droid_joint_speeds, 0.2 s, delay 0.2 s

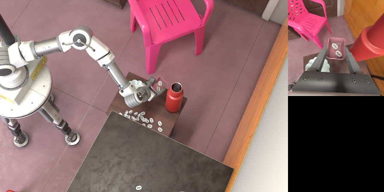R joints 138 -73 131 80 -71 -73 -114, 620 297 137, 17 70 -70, 94 -32 -9, 54. Torso joints 163. Camera 894 -408 1943, -16 32 -93, 90 45 0

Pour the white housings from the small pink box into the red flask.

[-0.15, 0.14, -0.25, 0.12, 0.07, -0.16, 1.21, 0.45, 0.006]
